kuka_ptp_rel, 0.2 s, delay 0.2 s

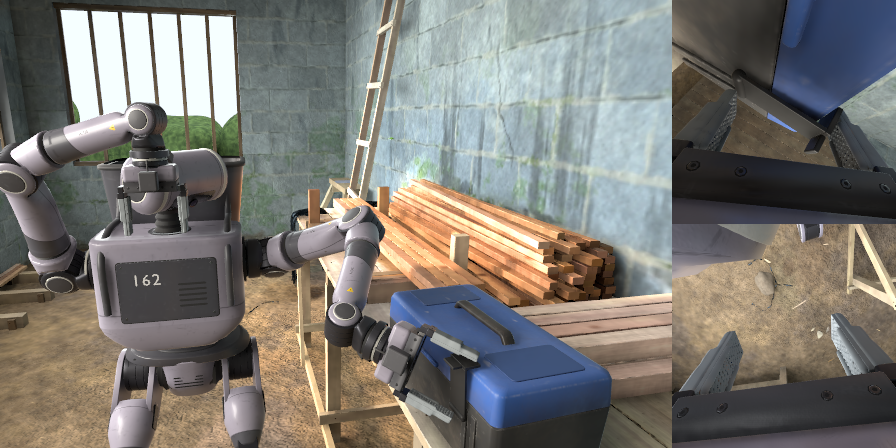R joints 151 3 -95 72 149 -106 75, 277 9 337, 0 0 -100, 0 100 0, 94. L joints -56 139 38 84 40 -71 35, 628 492 145, 61 74 -28, -4 37 93, 94. Torso joints 195. Camera 1208 179 552, -95 20 -23, 20 98 0

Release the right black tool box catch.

L: PTP_REL {A1 -0.30, A2 0.70, A3 -0.54, A4 -0.01, A5 -0.71, A6 -0.79, A7 -0.06}
